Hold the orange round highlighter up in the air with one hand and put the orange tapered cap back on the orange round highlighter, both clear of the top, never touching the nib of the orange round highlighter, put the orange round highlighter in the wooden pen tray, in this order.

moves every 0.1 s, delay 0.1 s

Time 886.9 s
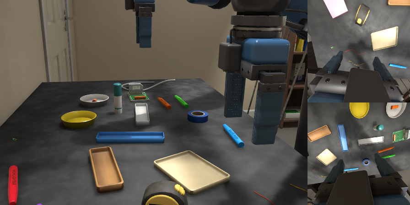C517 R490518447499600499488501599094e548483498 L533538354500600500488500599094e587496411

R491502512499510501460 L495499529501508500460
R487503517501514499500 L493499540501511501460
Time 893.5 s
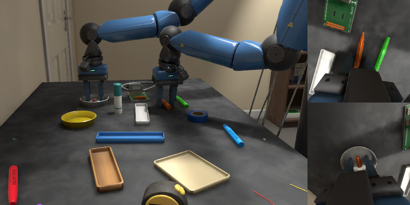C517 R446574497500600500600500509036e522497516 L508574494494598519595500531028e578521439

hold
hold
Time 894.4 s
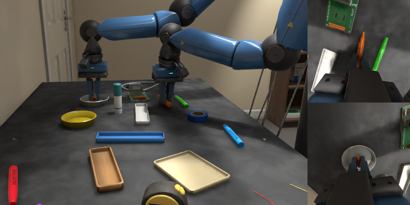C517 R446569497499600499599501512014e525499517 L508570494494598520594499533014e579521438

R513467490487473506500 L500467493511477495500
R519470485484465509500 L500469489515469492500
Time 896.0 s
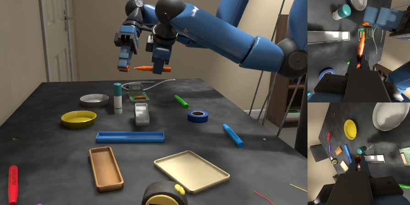C517 R474541481485578439510563577014e558520527 L501541479488576563510437577014e582523428

R510499498
R512499498
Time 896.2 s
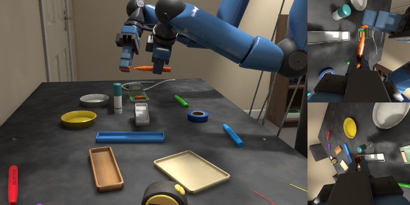C517 R476541480486578439510563577014e559521527 L501541479488576563510437577014e582523428

R514500498
R514500498
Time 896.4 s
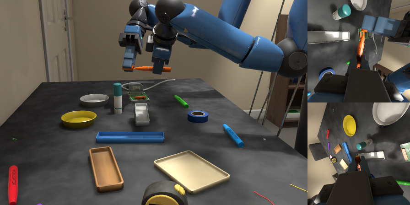C517 R479541480486578439509563577014e562521528 L501541479488576563510437577014e582523428

R512499498
R511499498
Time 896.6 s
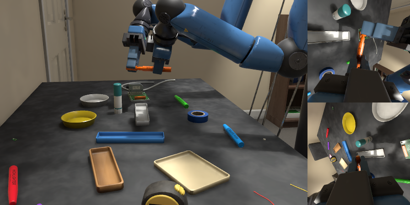C517 R481541480485578439509562578014e564522528 L501540479488576563510437577014e582523428

R511500498
R511500498
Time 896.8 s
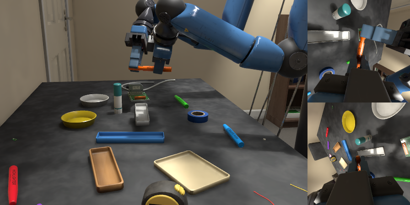C517 R483541480484578439510562578014e566522528 L502540479488576563510437577014e582523428

R512500498
R513500497
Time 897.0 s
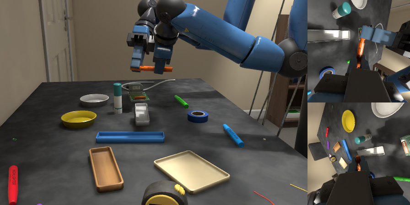C517 R484541479484578439510562578014e568523528 L502540479489576564510437577014e582523428

R511500498
R509500498
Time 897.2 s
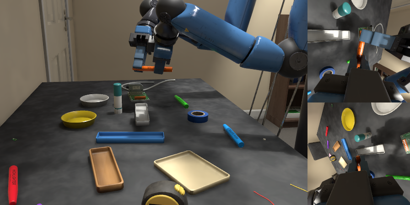C517 R486541479484578439510562578014e569523528 L502540479489576563510437577014e582523428

R508500498
hold
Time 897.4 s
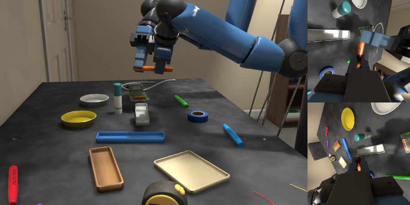C517 R486541479483578440510562578014e569523528 L502541479489577564510437577014e582523428

hold
R502499498
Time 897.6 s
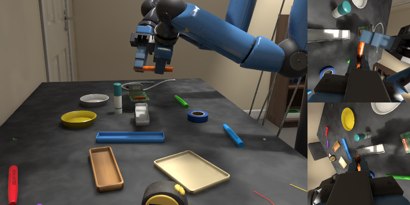C517 R486541479483578440510562578014e569523528 L502541479490577564510437577014e582523428

R497499499
R496500500
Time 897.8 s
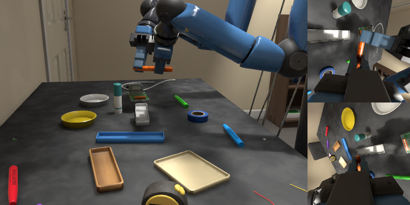C517 R485541479485578439509562578014e568523528 L501540479488576563510437577014e582523428

R496500500
R497499500
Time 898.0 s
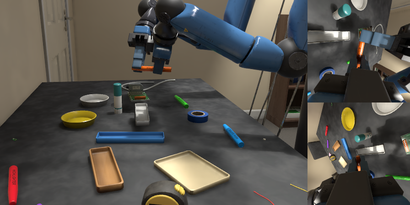C517 R484541479486578439509562578014e567523528 L501541479488576563509437577014e582523428

hold
hold
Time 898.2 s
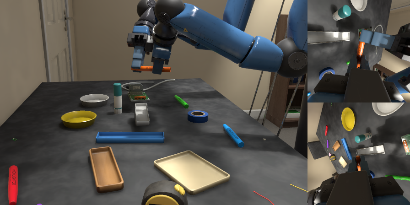C517 R484541479486578439509562578014e566522528 L501541479488576563509437577014e582523428

R499499500500501500522
hold
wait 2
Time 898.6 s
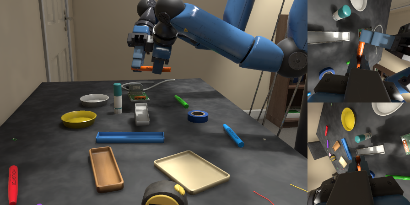C517 R484541479486578439510562578014e566522528 L500541479488576563510437577014e582523428

R499500500
hold
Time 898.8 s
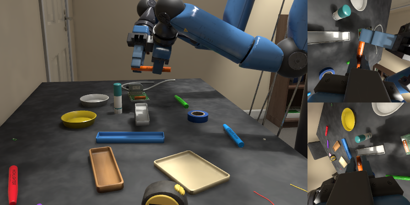C517 R484541479486578439510562578036e566522528 L501541479488576563510437577014e582523428

R500499501
R501495503
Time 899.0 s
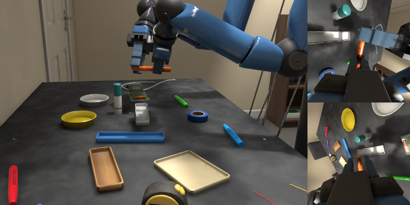C517 R484541479486578439510562577036e566522528 L501541479488576563510437577014e582523428

R502491507 L500500499500499499500
R503484515 L498501493499497497500
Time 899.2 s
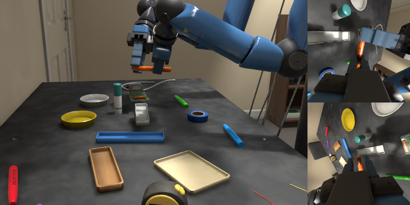C517 R484539480486578439510562577036e566522528 L501541479488576563509437577014e582523428

R503478522 L495502486497493494500
R501482529 L491505474494487489500
